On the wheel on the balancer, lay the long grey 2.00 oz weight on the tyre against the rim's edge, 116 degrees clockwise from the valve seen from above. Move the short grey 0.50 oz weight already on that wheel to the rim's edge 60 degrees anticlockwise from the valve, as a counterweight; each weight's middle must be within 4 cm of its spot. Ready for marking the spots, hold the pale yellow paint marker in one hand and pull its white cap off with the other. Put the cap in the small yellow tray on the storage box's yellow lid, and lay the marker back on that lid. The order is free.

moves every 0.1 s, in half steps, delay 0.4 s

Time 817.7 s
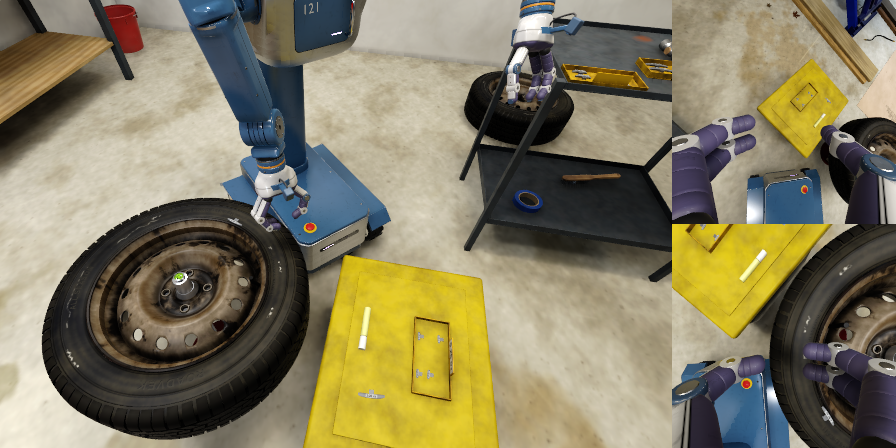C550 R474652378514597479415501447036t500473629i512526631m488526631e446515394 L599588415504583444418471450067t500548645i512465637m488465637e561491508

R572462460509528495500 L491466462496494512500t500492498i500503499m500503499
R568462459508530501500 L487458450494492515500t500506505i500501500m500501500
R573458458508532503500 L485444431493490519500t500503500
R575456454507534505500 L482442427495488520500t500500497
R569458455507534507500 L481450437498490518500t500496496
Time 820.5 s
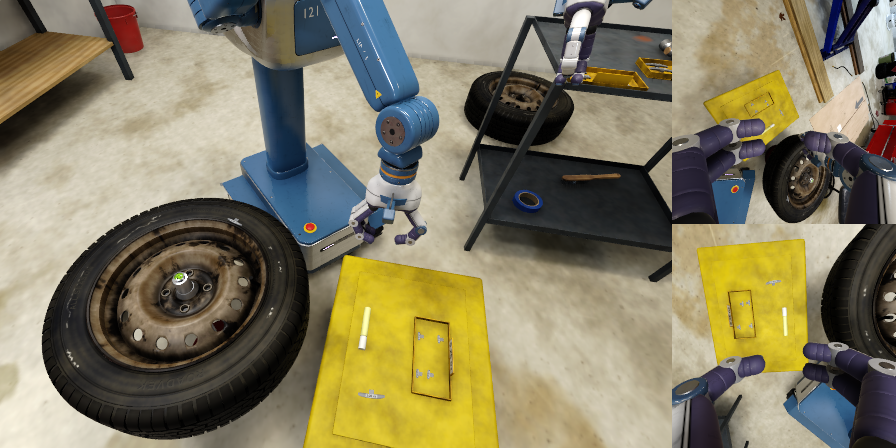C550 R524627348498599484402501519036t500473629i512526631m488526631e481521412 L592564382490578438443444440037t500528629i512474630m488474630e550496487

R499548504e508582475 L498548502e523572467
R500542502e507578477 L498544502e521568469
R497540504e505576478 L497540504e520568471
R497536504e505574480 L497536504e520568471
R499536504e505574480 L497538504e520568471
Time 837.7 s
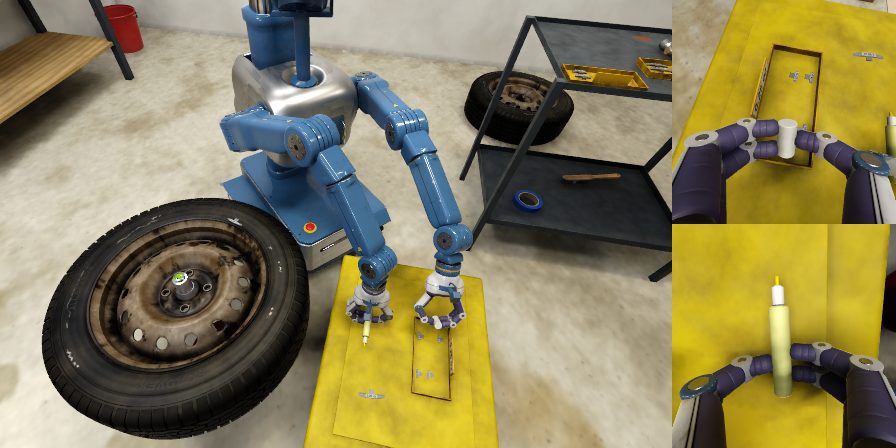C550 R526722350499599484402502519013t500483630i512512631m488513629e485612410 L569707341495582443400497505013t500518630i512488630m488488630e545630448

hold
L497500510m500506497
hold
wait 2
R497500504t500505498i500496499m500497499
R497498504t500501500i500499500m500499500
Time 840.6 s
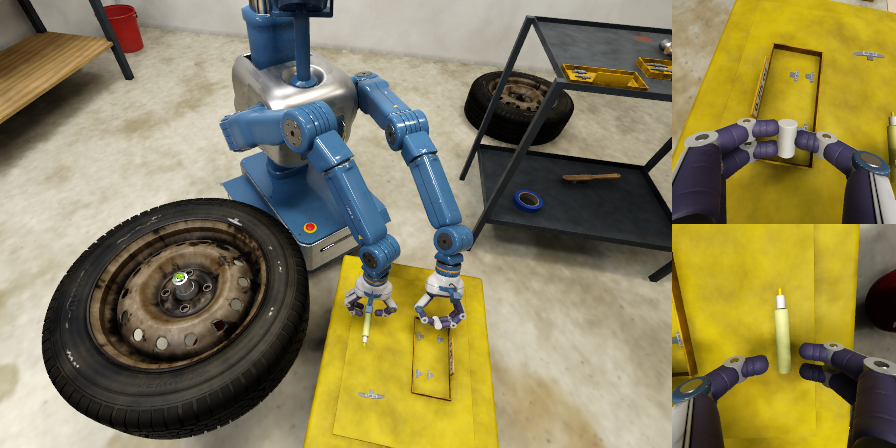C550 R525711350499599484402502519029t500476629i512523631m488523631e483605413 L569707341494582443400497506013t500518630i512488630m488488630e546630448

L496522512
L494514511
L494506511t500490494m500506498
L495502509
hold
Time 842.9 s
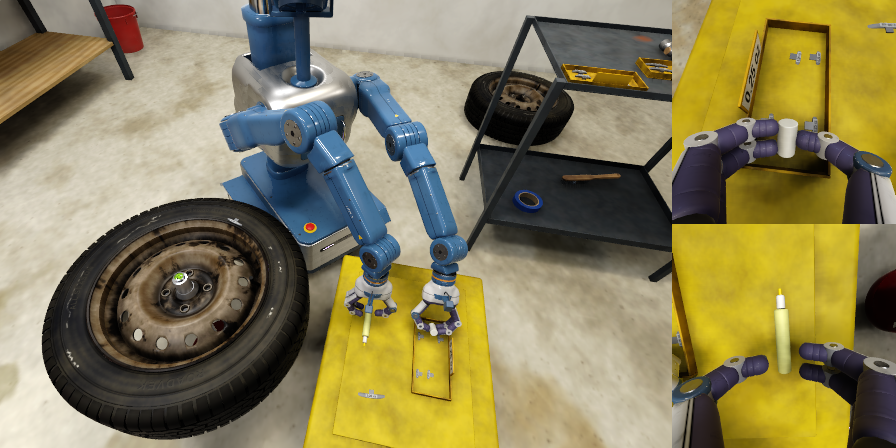C550 R526711350499599484402502519029t500476629i512523631m488523631e483605413 L569718341494582443401501511016t500520630i512487631m488487631e547638447

L496480514t500498500
L496472516
L496460516
L496458516t500499500
L496464516
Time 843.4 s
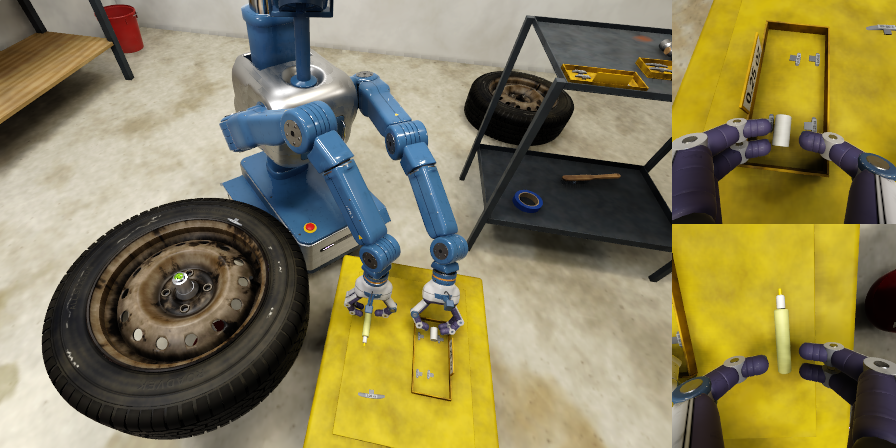C550 R525711350499599484402502519029t500476629i512523631m488523631e483605413 L569717341495582443401501511026t500523629i512479631m488480631e547637447

L496476514
L495488509
L495494507
hold
hold
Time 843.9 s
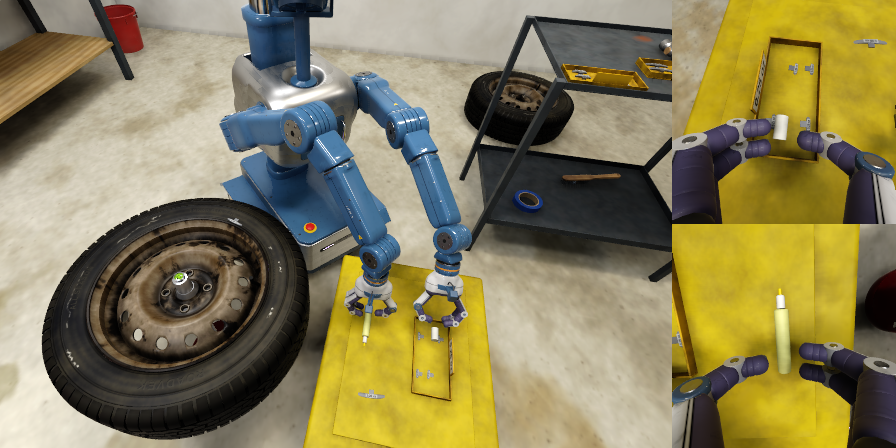C550 R526711350499599484402502519029t500476629i512523631m488523631e483605413 L570708343495582443401501511025t500521629i512479631m488480631e545627448

R498494498498496500500 L498488514500500502500
R499488494496492499500t500498501i500502500m500502500 L499478522503502505500t500506500i500494500m500494500
R498480486494484497500 L502462533505504507500t500511500i500489500m500489500
R499476478492476497500t500498500i500502500 L504452543507508509500
R498474471488470496500t500499500 L503448549508510513500
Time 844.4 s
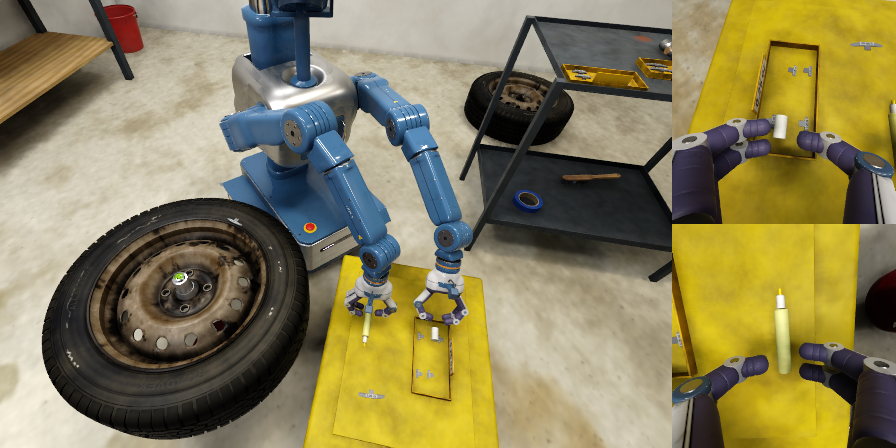C550 R526711350499599484402502518029t500476629i512523631m488523631e483605413 L569707344494582443401501511025t500521629i512479631m488480631e545626449

R499474465487466494500 L502452547506510515500
R497478463487464494500 L499466534504510513500
R497484463486466496500 L497482522503508508500
R497490463486466496500 L498492512
R497492465486466496500
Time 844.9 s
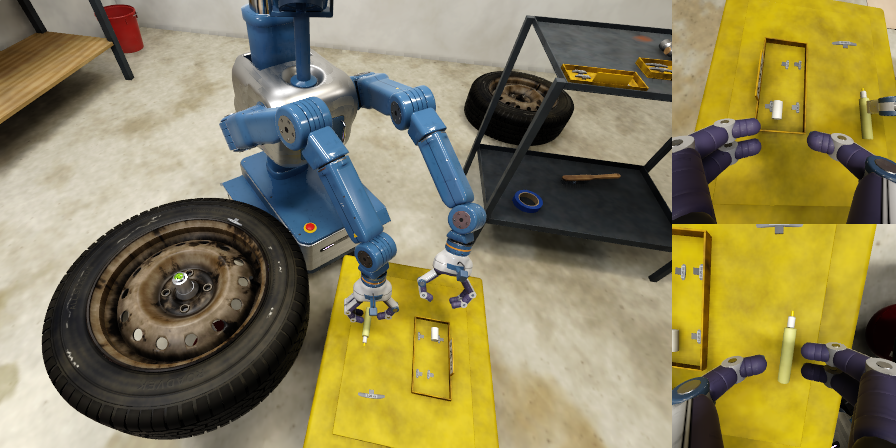C550 R526706343505597477400505497033t500474629i512524631m488524631e480603412 L571696353484584449402491516046t500532629i512469631m488469631e547616452

R495492465486464496500
R495494463486464498500
R495496463484464498500
R495498465486466498500
R493500465486464500500
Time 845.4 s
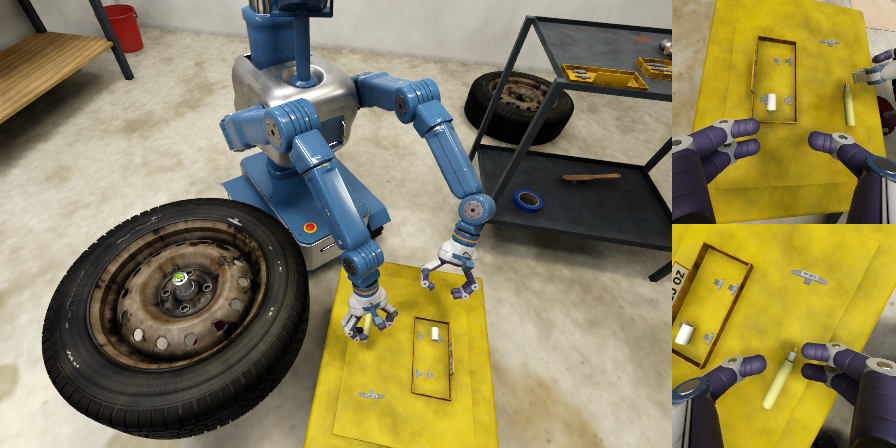C550 R526703333519593469407507464033t500474630i512525631m488525631e474601408 L571692356478584451403486520047t500532629i512469631m488469631e549612455

R493502465486464502500
R493502465486464502500
R493502465486464502500
R491506466485464504500
R488510468485466504500
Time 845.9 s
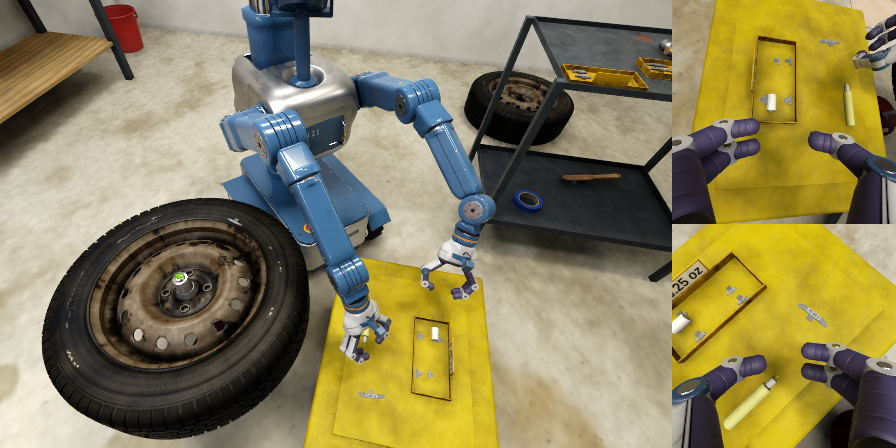C550 R525703322531589465425500434033t500474630i512525631m488525631e468604401 L571692356478584451403486520047t500532629i512469631m488469631e549612455

R490514470486466502500
R490518472486466502500
R487522474488468502500
R489522480490472503500
R492518487492480501500
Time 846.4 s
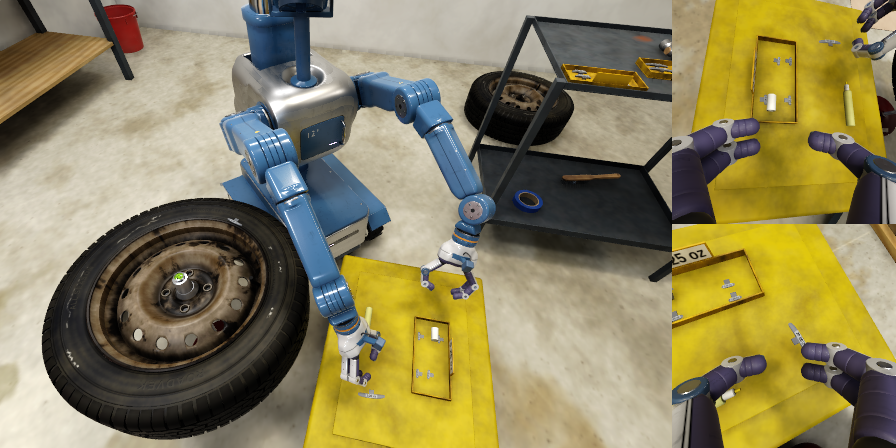C550 R523705311540585466453487413033t500474630i512525631m488525631e463613393 L571692356478584451403486520047t500532629i512469631m488469631e549612455

R493512495494488501500
hold
hold
hold
hold
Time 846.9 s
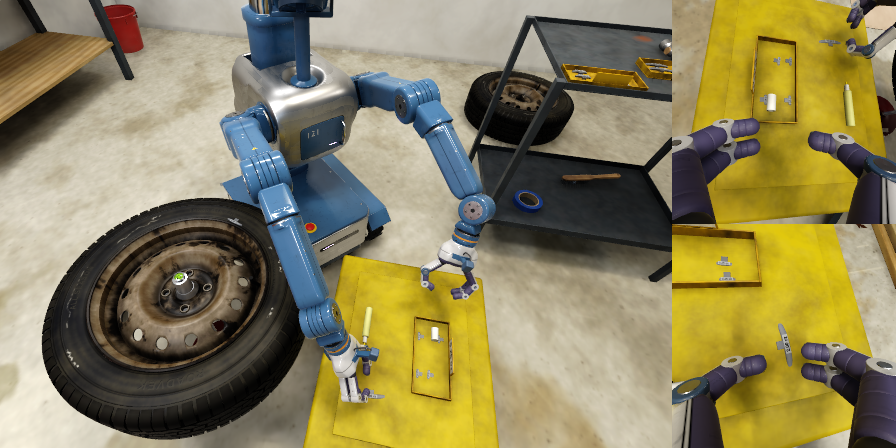C550 R521711305546583469474479406033t500474630i512525631m488525631e461622389 L571692356478584451403486520047t500532629i512469631m488469631e549612455

hold
R500496502
hold
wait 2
R501504504
R504510503
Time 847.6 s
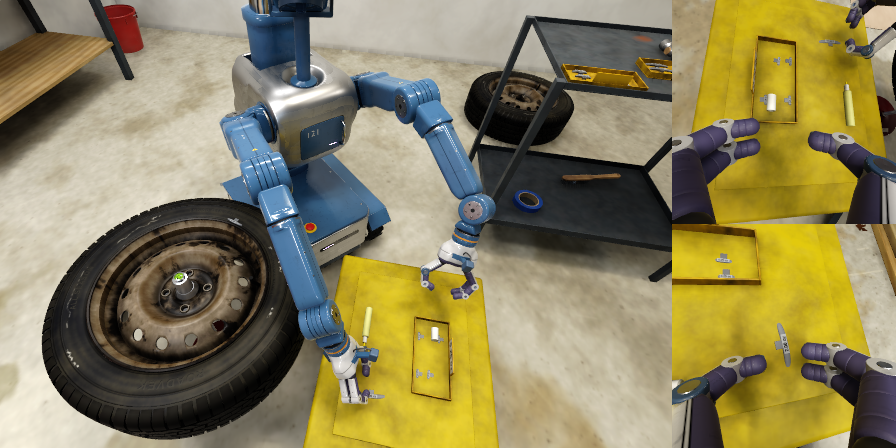C550 R521711305546583468474478406033t500474630i512525631m488525631e461622389 L571692356478584451403486520047t500532629i512469631m488469631e549612455

R510520499500502500500
R515528496500504498500
R515530496
R512526498500502500500
R508520501
R504514503t500506500i500495500m500495500
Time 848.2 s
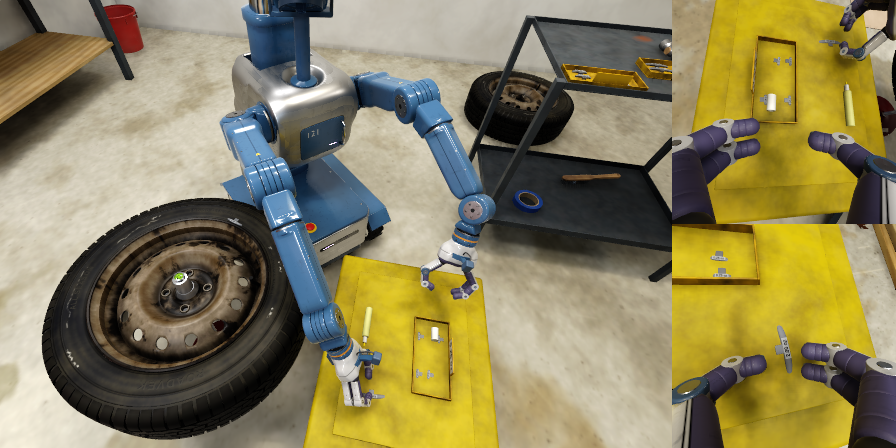C550 R523715304546583468473479406033t500474630i512525631m488525631e463626388 L571692356478584451403486520047t500532629i512469631m488469631e549612455

R501508504
R497508508i500495500m500495500
Ri500495500m500495500
Rt500502501i500495500m500495500
Ri500495500m500495500
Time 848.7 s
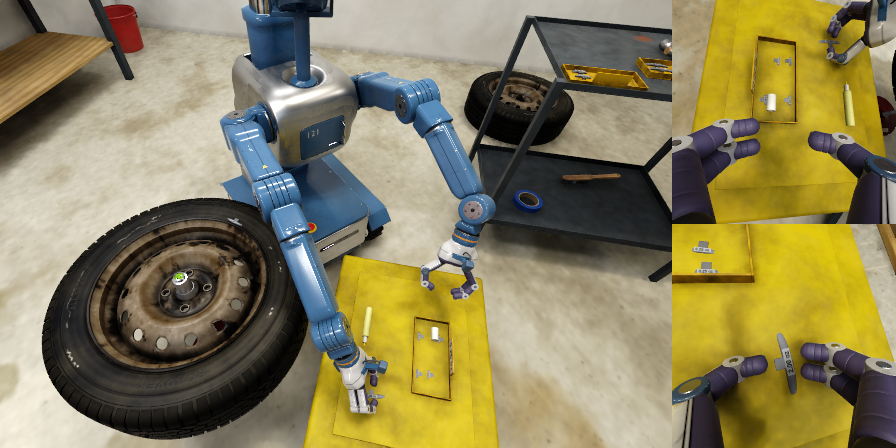C550 R527721302545583468472479406026t500478629i512522631m488522631e466637388 L571692356478584451403486520047t500532629i512469631m488469631e549612455

R495508507t500503501i500495500m500495500
Rt500503501i500495500m500495500
R495510507t500498501i500495500m500499500
Ri500495500
Rt500497500i500495500
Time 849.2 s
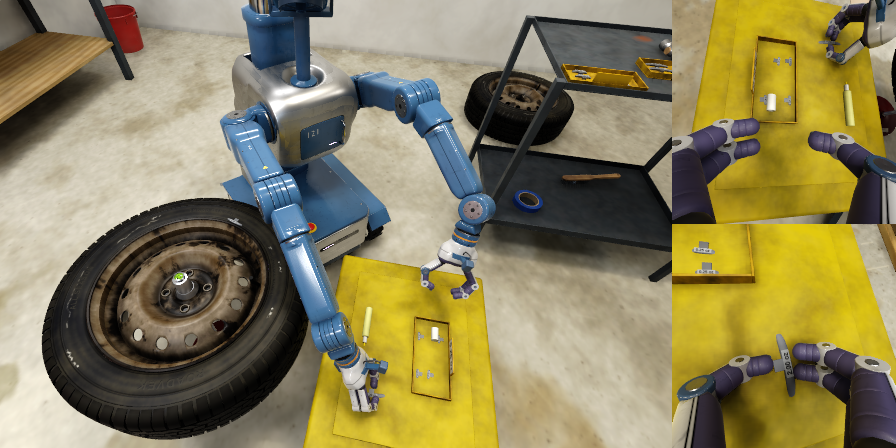C550 R527721302546583468472479406018t500481629i512516631m488516631e466637388 L571692356478584451403486520047t500532629i512469631m488469631e549612455

Ri500495500
Ri500495500
R493506509t500502500i500499499m500499500
R493502509t500504499i500499498m500497499
R493492509t500506499i500499498m500496499
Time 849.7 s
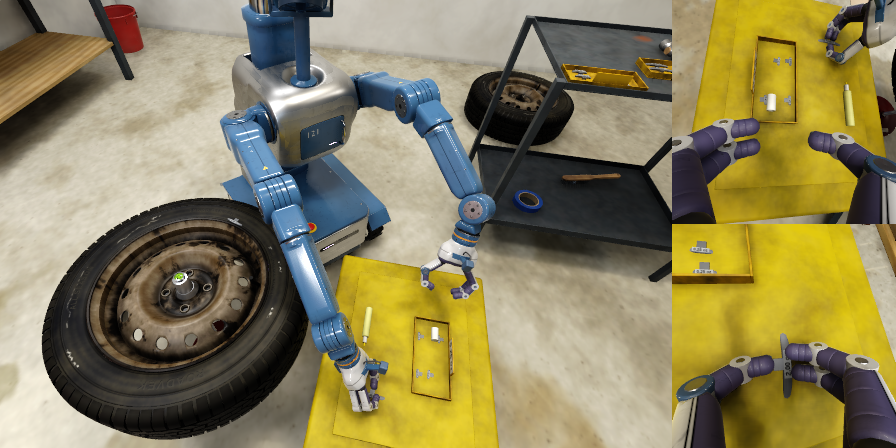C550 R527721302545583467472479406013t500482628i512508631m488514630e466637388 L571692356478584451403486520047t500532629i512469631m488469631e549612455

R495480509i500498498
R495464507i500498499m500495499
R495456505t500503499i500499500m500496499
R495462505t500502499i500500501
R497474508t500503499
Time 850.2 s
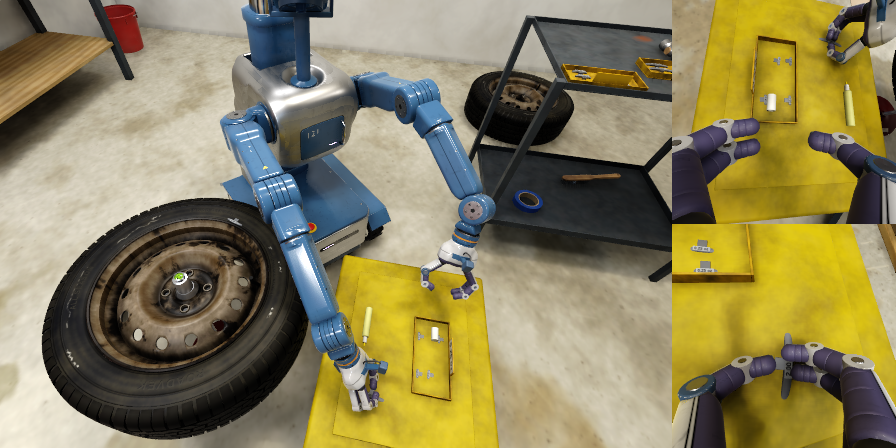C550 R527721302545583468472479406008t500484628i512505629m488514630e466637388 L571693356478584451403486520047t500532629i512469631m488469631e549612455

R497486508
Rt500504498i500499499m500495498
Rt500505497i500498499
Rm500494498
R495494505
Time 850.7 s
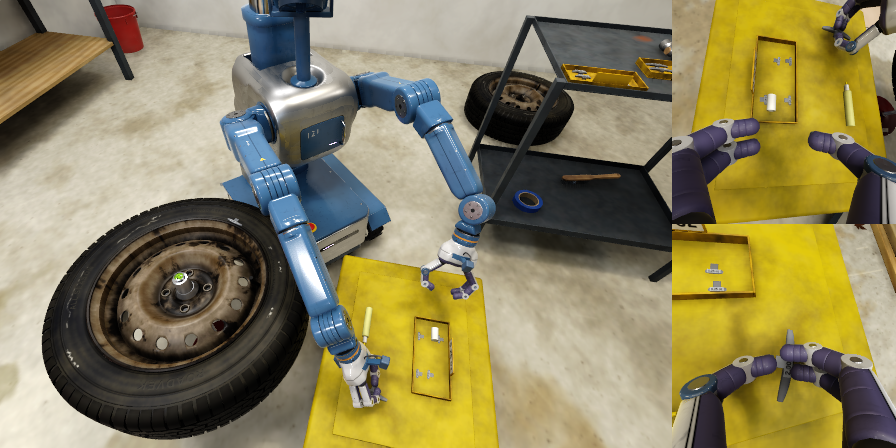C550 R527712302545583468472479406008t500484629i512505629m488513630e465630388 L571692356478584451403486520047t500532629i512469631m488469631e549612455

R488488502t500506497i500498500m500493498
R478480499t500507497m500493497
R460466495m500492497
R443452488502500500500
R428440484504500499500t500506497
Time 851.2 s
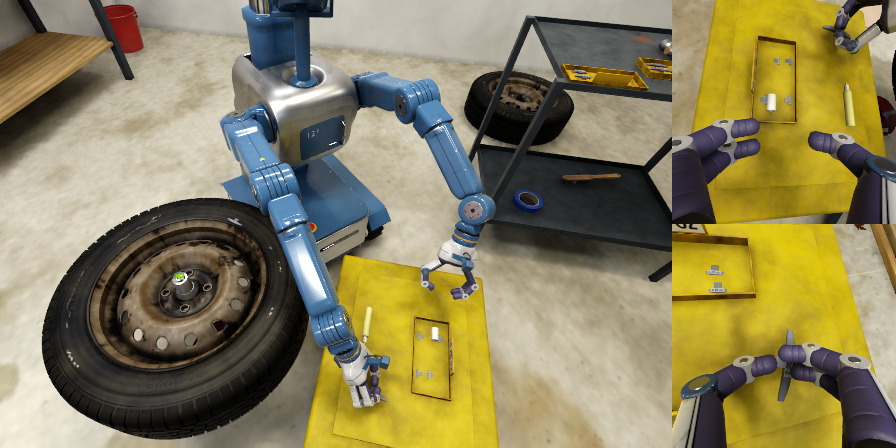C550 R527712302545583468472479406007t500485629i512503628m488513631e465630388 L571692356478584451403486520047t500532629i512469631m488469631e549612455

R418432483t500504498i500501501m500493498
R413428484502498498500t500505497m500493497
R413432486i500499500
R411432486500500498500t500506496m500493496
R411434488500500498500t500507496m500492496
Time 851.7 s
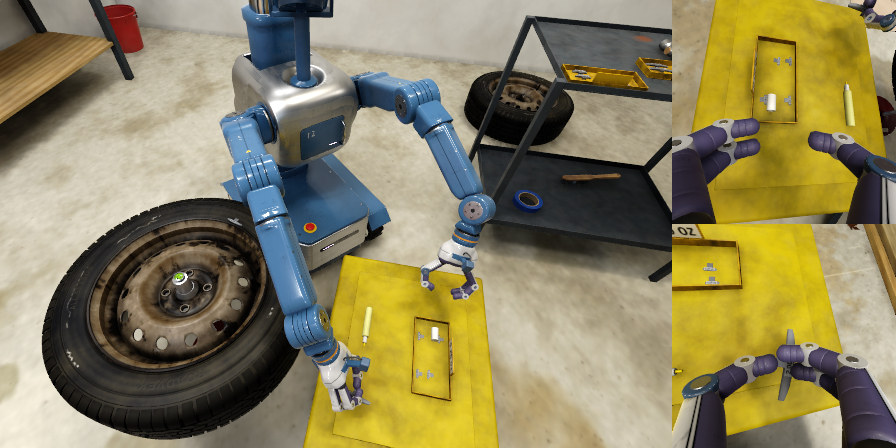C550 R513701297546583469472481406005t500485630i512501629m488514632e457622387 L571692356477584451403486520047t500532629i512469631m488469631e549612455

R408436491500500498500i500499499
R406438493500500498500
R406444495500500498500t500507495
R403446499500500498500
R400454504
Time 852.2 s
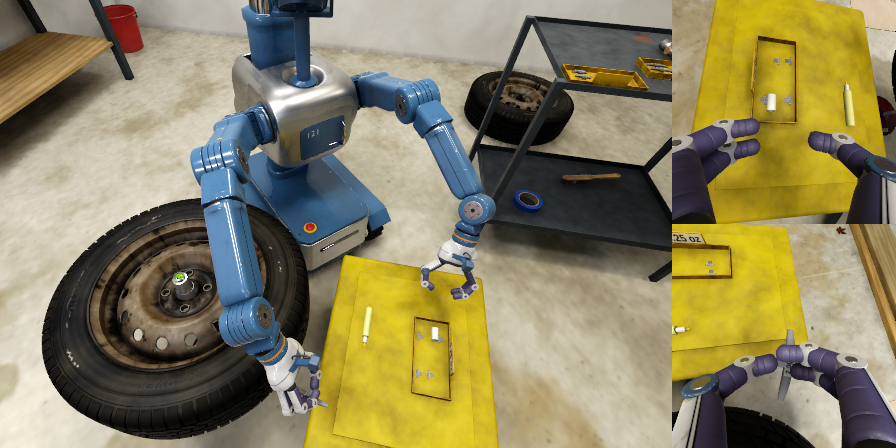C550 R489683292548582470473482405005t500485630i512501629m488513632e440612386 L571692356477584451403486520047t500532629i512469631m488469631e549612455

R396460508500498500500
R393468511
R393476515500498502500
R392482519
R392488519500498502500
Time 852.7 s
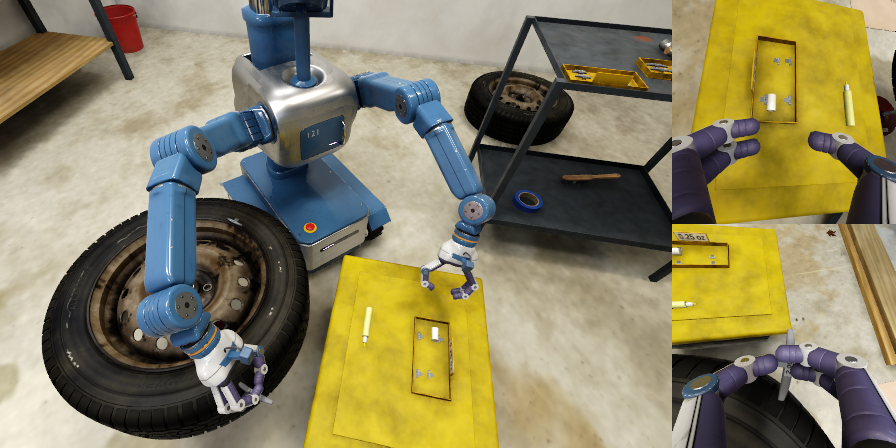C550 R460668291551581471474483405005t500485630i512500628m488514632e418608389 L571692356477584451403486520047t500532629i512469631m488469631e549612455

R394494522502498502500
R392500523499498504500
R393502526
R393506528499500504500
R393512528499500504500
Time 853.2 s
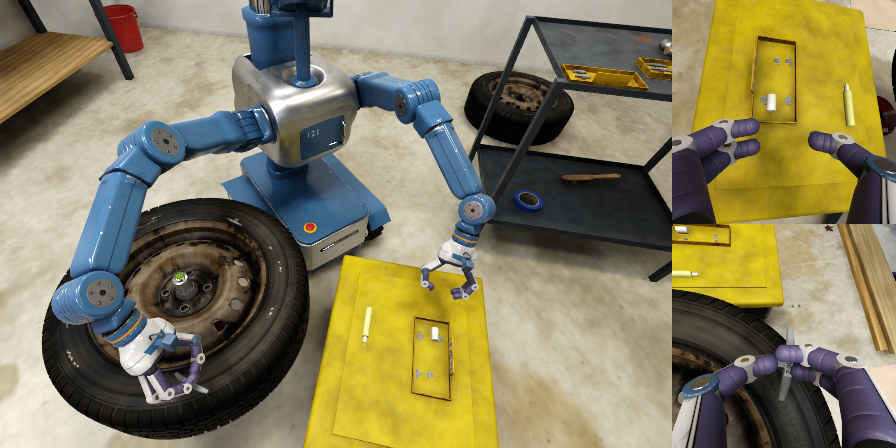C550 R434664294551581472476483405005t500485630i512500628m488514632e404609392 L571692356477584451403486520047t500532629i512469631m488469631e549613455

R401516529497498504500
R407524530497500504500
R424530526497500504500
R446534523
R467536518t500506496i500501500m500492496
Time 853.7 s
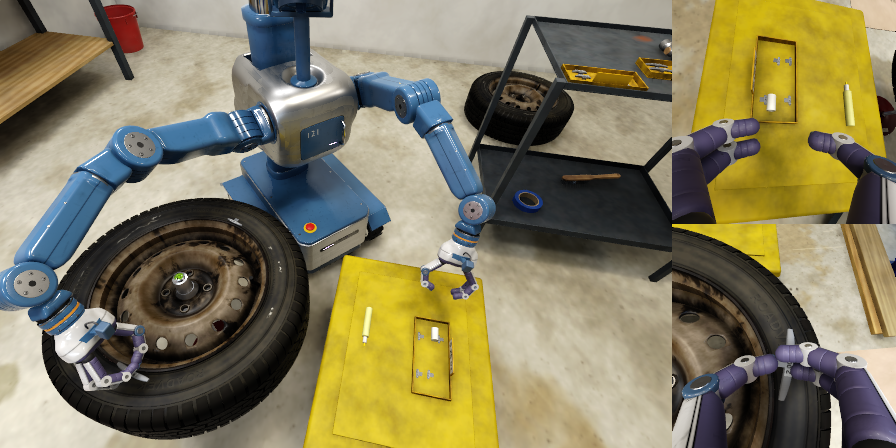C550 R405667299549582472477481404005t500485630i512500628m488514632e389616396 L571692356477584451403486520047t500532629i512469631m488469631e549613455

R486528514t500504497i500502501m500494497
R496522512500500502500t500503498
R503512508m500495498
R503508508t500504497m500494497
R503502508t500504498m500494498
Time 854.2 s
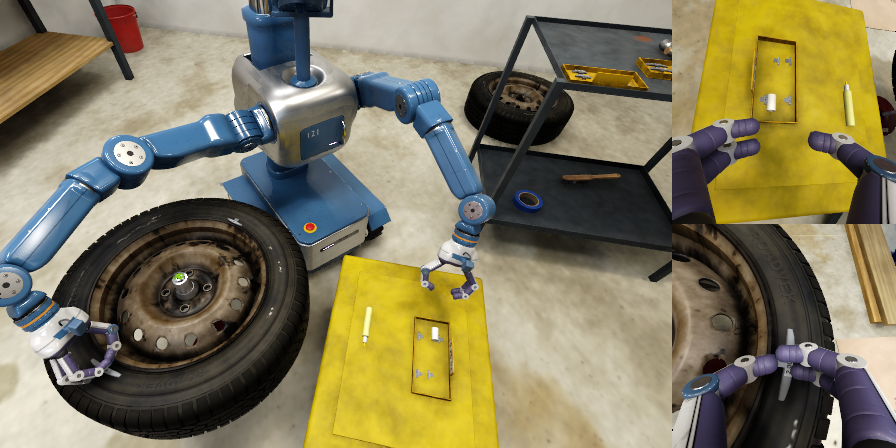C550 R389676303548583471478479405005t500485630i512501628m488514632e382623399 L571692356478584451403486520047t500532629i512469631m488469631e549612455

hold
hold
hold
hold
Rt500505497m500494497
